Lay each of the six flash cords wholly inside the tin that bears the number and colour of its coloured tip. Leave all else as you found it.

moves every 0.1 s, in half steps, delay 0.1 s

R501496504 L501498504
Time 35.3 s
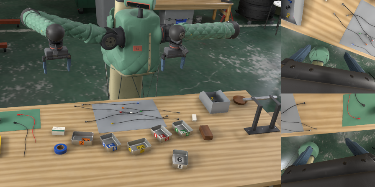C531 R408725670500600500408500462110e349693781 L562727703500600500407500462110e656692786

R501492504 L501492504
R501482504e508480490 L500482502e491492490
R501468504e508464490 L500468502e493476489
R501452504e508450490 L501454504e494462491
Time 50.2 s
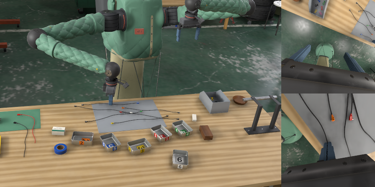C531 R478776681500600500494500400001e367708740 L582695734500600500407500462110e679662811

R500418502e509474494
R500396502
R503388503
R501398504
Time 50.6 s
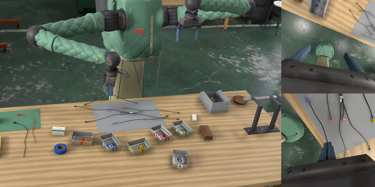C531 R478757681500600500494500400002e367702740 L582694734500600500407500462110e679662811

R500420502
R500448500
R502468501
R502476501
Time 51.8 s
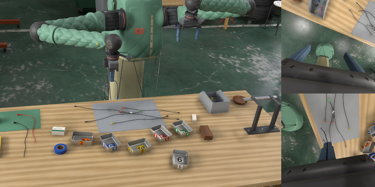C531 R480731664501600500531500405002e375695733 L582694734500600500407500462110e679662811

R506492391498432500500e564494451
R507496387498430500500e570494450
R507498389498430500500e576498448
R509498388498428500500e582496449
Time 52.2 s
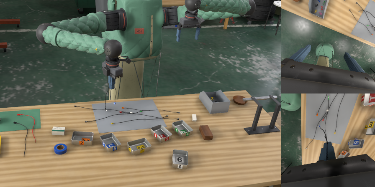C531 R481730643500600501568501427002e384693726 L582694734500600500407500462110e679662811

R507498389498428500500
R507496389496430501500
R508496391496432501500
R507498395498434500500e609500450
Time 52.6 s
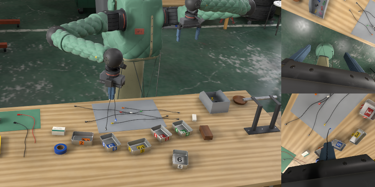C531 R482730618500600501596500471002e400692717 L582694734500600500407500462110e679662811

R506498410498442500500e605498457
R505496422496450501500e598498465
R503498439496460501500
R503496456498470500500
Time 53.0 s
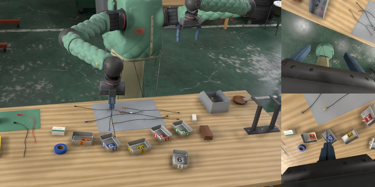C531 R483730599500600501599500511002e418691709 L582695734500600500407500462110e679662811

R501498473498480500500
R501496487498490500500
hold
hold
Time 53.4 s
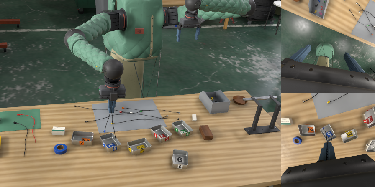C531 R483730594500600500597500524002e426691707 L582694734500600500407500462110e679661811

hold
hold
hold
hold
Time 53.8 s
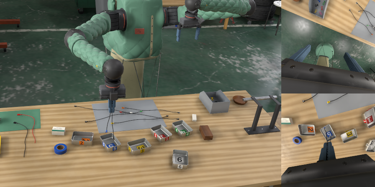C531 R483730594500600500597500524002e426691707 L582694734500600500407500462110e679661811

R501496504
hold
R501496504
hold
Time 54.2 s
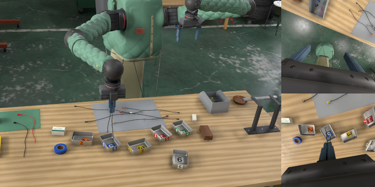C531 R483730594500600500597500523002e426691707 L582694734500600500407500462110e679661811

hold
hold
hold
hold
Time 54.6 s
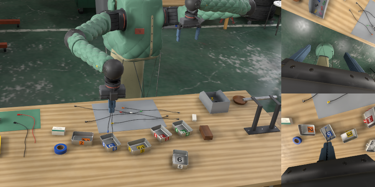C531 R483730594500600500597500523002e426691707 L582694734500600500407500462110e679661811

R502496501
hold
R504496499
R504498499
R504504499
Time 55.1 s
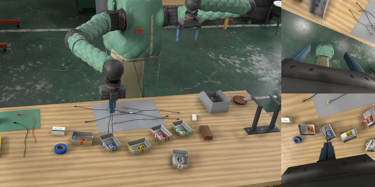C531 R484730593500600500597500523002e427691707 L582694734500600500407500462110e679661811

R501522498
R501540498
R502550500500508500500
R502546501500522500500
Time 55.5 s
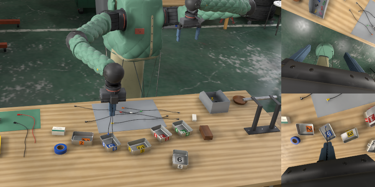C531 R484737592500600500597500523002e428695706 L582694734500600500407500462110e679661811

R501528504500556500500e525518494
R501510504500586500500e528510495
R501498504498604500500e529506493
R501498506498610500500
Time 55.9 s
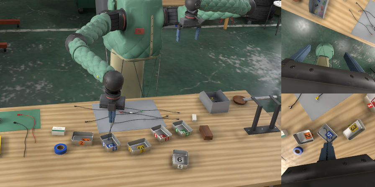C531 R484743591500600500597500477002e427696706 L582694734500600500407500462110e679661811

R501498504500612500500
R500500502500612500500e533508492
R503500503500614500500
R501500504500612500500e533506490
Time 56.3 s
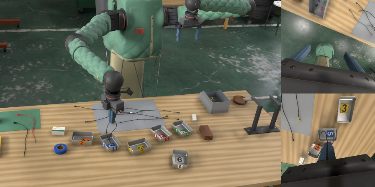C531 R484744591500600500558500418002e427697706 L582694734500600500407500462110e679661811

R501516504500614500500
R501530504500610500500
R501546504500614500500e528528489
R500550502500612500500e529524491
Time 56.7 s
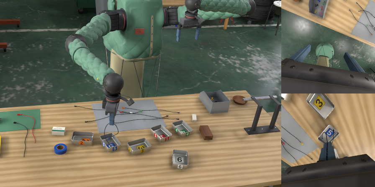C531 R484749592500600500469500405002e427699706 L582694734500600500407500462110e679661811

R501548504500612500500e527528491
R501544506500612500500e527530491
R501536506498612500500e526530489
R501528504498610500500e527526491
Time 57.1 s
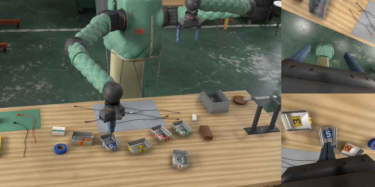C531 R484759592500600501414500450002e426702706 L582695734500600500407500462110e679661811

R501528504500612500500e533524490
R500526502500612500500e533522492
R500526502500612500500e530522495
R501524504498614500500e529522491
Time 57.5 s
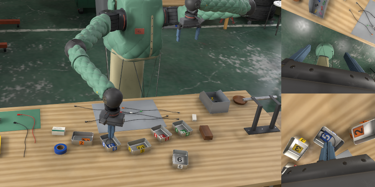C531 R484766592500600500404500528002e426705706 L582695734500600500407500462110e679662811

R501526504498614500500e529520493
R501526504500610500500e531524492
R501524504500600500500e531522492
R501524504500582500500e530522495
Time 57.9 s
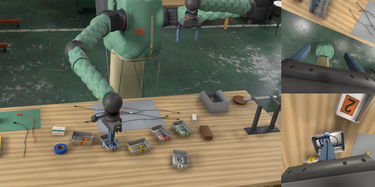C531 R484773591500600500463500593002e427708705 L582694734500600500407500462110e679661811

R501514504498524500500e527516493
R501504504500464500500
R500496502500418500500
R500496502500396500500
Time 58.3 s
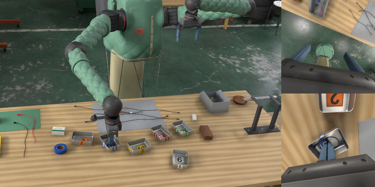C531 R484776592500600500467500594002e427710705 L582694734500600500407500462110e679662811

R501496504500390500500e528512495
R501498504500388500500
R501496504500392500500
R501496504500404500500e533510490
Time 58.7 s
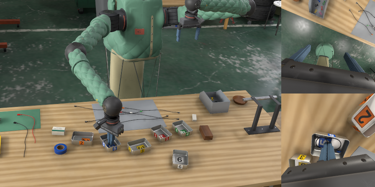C531 R484776591500600500413500550002e426710705 L582695734500600500407500462110e679662811

R499496504500434500500
R501494504500466500512
R501496504500488500500
hold
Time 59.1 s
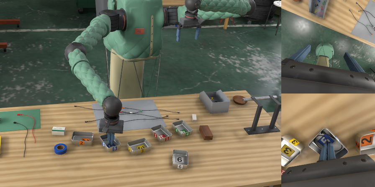C531 R484776592500600500400500501006e427710705 L582694734500600500407500462110e679662811

hold
R501492504
R501478504
R497458505
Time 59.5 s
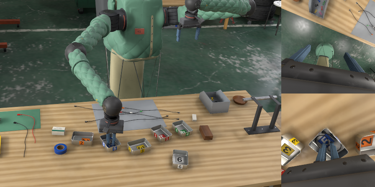C531 R484776592500600500400500500014e426710705 L582694734500600500407500462110e679662811

R478434510
R453420518e479472507
R418432529e452476514
R405456534e438490524
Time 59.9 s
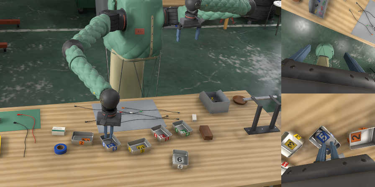C531 R479765593500600500400500501014e421705707 L582695734500600500407500462110e679661811

R432480525 L500498502
hold
hold
R505498503 L507500502
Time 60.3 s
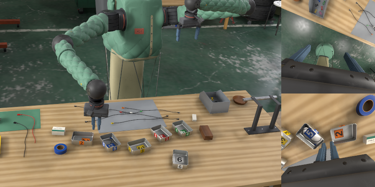C531 R466759598500600500400500500014e409702712 L582694734500600500408500462110e680662811

R498496507500498500500 L501496504
R499496521500488500500
R502496541500472500500 L497496505
R508500572500450500500
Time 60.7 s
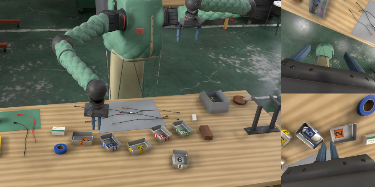C531 R466760599500600500400500497014e407703713 L582694734500600500407500462110e679662811

R508502599500430500500e441506529
R508504615500418500500e434506535
R508504624500412500500e434508539
R509508626502410500500e441510537
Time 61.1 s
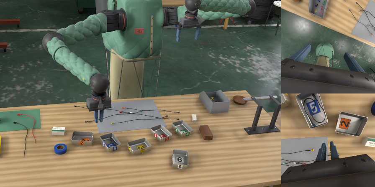C531 R467761617500600499412500452014e392703721 L582695734500600500407500462110e679662811

R509508626502410500500
R510508623502410500500
R510506621502412500500
R510504613502418500500
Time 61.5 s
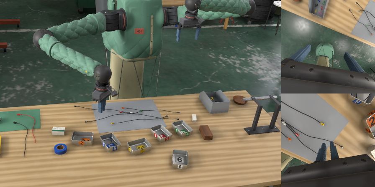C531 R469763647500600499468499405014e374705734 L582695734500600500407500462110e679662811

R506504599502428501500e471502526
R505504571502450501500
R504500540502472500500
R504500517
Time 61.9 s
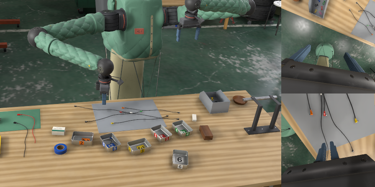C531 R470764664500600499511499401014e368706739 L582694734500600500407500462110e679662811

R501498506
hold
hold
R501520504500498500500
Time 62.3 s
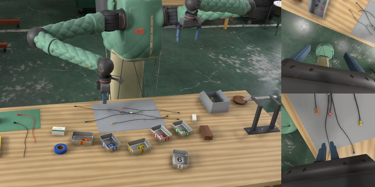C531 R471764665500600500514500401014e368706739 L582695734500600500407500462110e679662811

R501546504500496500500
R500556502
R500548502
R502532501
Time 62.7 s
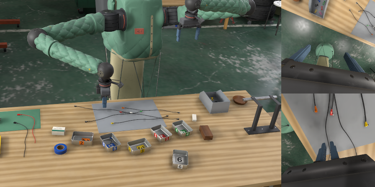C531 R471774665500600501516500401014e368709739 L582695734500600500407500462110e679662811

R501514504498500500497
R501502504
R501498504500500500497
R500498502500500500497
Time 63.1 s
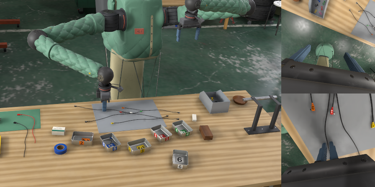C531 R471777665500600500516500401011e368710739 L582695734500600500407500462110e679662811

hold
R500498502500500500497
hold
hold
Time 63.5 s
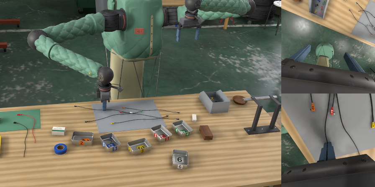C531 R471777665500600500516500401001e368710739 L582695734500600500407500462110e679662811

R500494502
R500474502
R502448501500500500507
R503414503e507474494
R501394504
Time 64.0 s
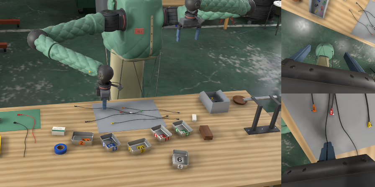C531 R471773665500600500516500401001e368709739 L582695734500600500407500462110e679662811

R501386504
R501396504
R500422502
R500452502
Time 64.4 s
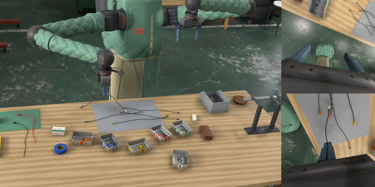C531 R471749665500600500516500401002e368702739 L582694734500600500407500462110e679662811

R500468502
R502474501
R504474499e514488488
R509474496498498500500
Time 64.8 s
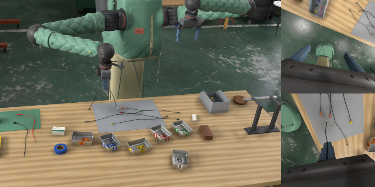C531 R471743665500600500516500401002e369700739 L582695734500600500407500462110e679662811

R517466487496492499500
R529458476496488499500
R542452461493484498500
R553452450491480498500
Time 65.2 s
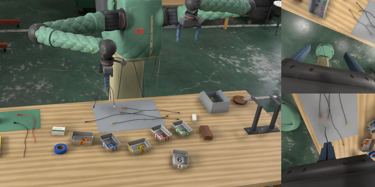C531 R474737662501600498520498402002e372698736 L582695734500600500407500462110e679662811

R565464438487476497500e567484448
R575480430485472498500e573488447
R582490422485468498500e581492445
R585496419484466500500e585496446
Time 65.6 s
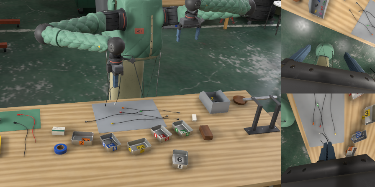C531 R487730649504600491537491407002e383695727 L582695734500600500407500462110e679662811

R584496417482466500500e590500447
R585496419482468500500e591500451
R587496419482468500500e597502451
R583496420482468500500e598502455
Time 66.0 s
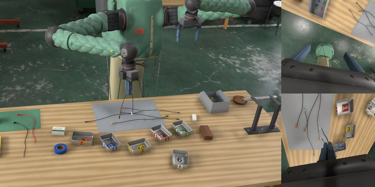C531 R507730629507598481560480423002e405693715 L582695734500600500407500462110e679662811

R583496420482468502500e601506458
R584494417480468503500e606504461
R585496419480468503500e609504465
R585496419479468505500e614510468
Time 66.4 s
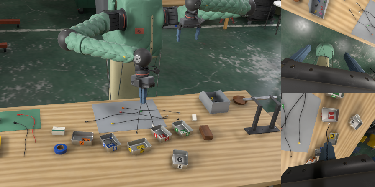C531 R522730613511596472575474439002e419692709 L582695734500600500407500462110e679662811

R585494419479470505500e620510470
R587496419479470505500e628510474
R584496417479470507500e635510481
R581494420480470509500
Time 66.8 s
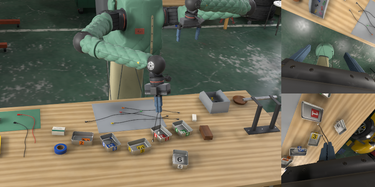C531 R540729595515592463587470462002e441692704 L582695734500600500407500462110e679661811

R580494424480472509500
R572494433479476507500
R560496442481478507500
R547496455485482506500
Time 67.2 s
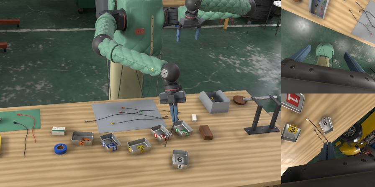C531 R559729577518587454595473486002e471694702 L582695734500600500407500462110e679661811

R533496469489488505500
R522494480493492504500
R508494492
R502496501
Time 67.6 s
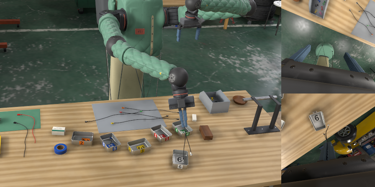C531 R565729570519585450597475496002e483695703 L582695734500600500407500462110e679661811

R497496503498500500500
hold
hold
R498496507
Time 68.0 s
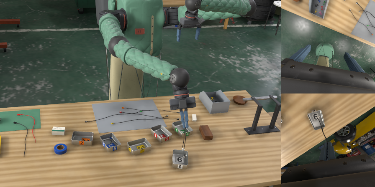C531 R566729569519584450597476497002e485695703 L582695734500600500407500462110e679661811

hold
hold
hold
hold
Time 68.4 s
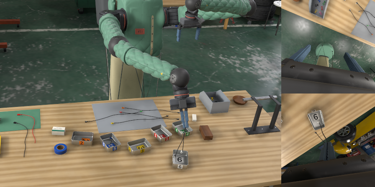C531 R566729569519584450597476497002e484695703 L582695734500600500407500462110e679661811

hold
hold
hold
hold
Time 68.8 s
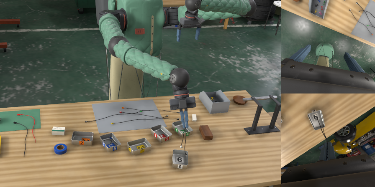C531 R566729569519584450597476497002e484695703 L582695734500600500407500462110e679661811

hold
hold
hold
hold
